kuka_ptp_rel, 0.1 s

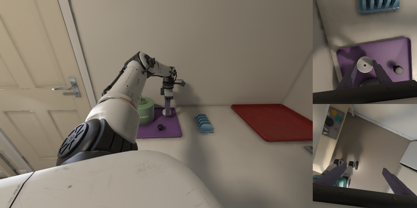R joints -11 136 37 90 -43 105 -153, 372 -334 401, 0 0 -100, 0 -100 0, 128. L joints -55 114 4 42 -38 70 119, 362 736 55, 0 0 -100, -27 -96 0, 55. Torso joints 360. Base. Head 73 30. Camera 96 87 514, 25 83 -50, 96 -28 0

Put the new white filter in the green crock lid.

L: PTP_REL {A1 3.87, A2 0.70, A3 -1.70, A4 -0.11, A5 -0.91, A6 2.47, A7 0.19}
L: GRIP(45.9)
